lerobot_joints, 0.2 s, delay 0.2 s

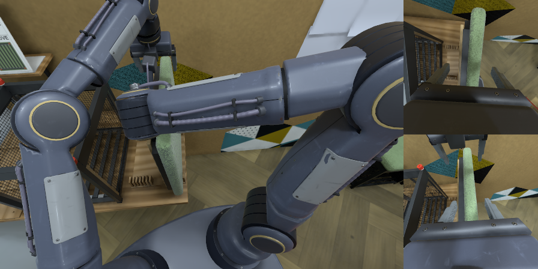R joints -46 12 6 114 -68 67 97, 425 -65 509, 73 -22 -65, -29 -96 0, 66. L joints -30 58 26 34 -43 90 25, 591 -98 507, 27 -8 -96, -29 -96 0, 100. Torso joints 578. Base. Camera 39 -29 881, 53 -22 -82, -38 -92 0
{"right_j1.pos": -46.1, "right_j2.pos": 12.0, "right_j3.pos": 6.3, "right_j4.pos": 114.1, "right_j5.pos": -67.8, "right_j6.pos": 67.3, "right_j7.pos": 96.7, "right_grip.pos": 60, "left_j1.pos": -30.5, "left_j2.pos": 58.2, "left_j3.pos": 25.7, "left_j4.pos": 34.3, "left_j5.pos": -43.3, "left_j6.pos": 89.6, "left_j7.pos": 24.8, "left_grip.pos": 91, "t1.pos": 577.5, "forward.pos": 0.0, "left.pos": 0.0, "turn_left.pos": 0.0}

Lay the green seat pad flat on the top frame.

{"right_j1.pos": -44.8, "right_j2.pos": 14.7, "right_j3.pos": 5.1, "right_j4.pos": 116.2, "right_j5.pos": -71.0, "right_j6.pos": 63.8, "right_j7.pos": 100.8, "right_grip.pos": 60, "left_j1.pos": -27.1, "left_j2.pos": 57.8, "left_j3.pos": 24.9, "left_j4.pos": 44.6, "left_j5.pos": -43.1, "left_j6.pos": 80.9, "left_j7.pos": 28.3, "left_grip.pos": 91, "t1.pos": 577.5, "forward.pos": 0.0, "left.pos": -0.2, "turn_left.pos": 0.0}
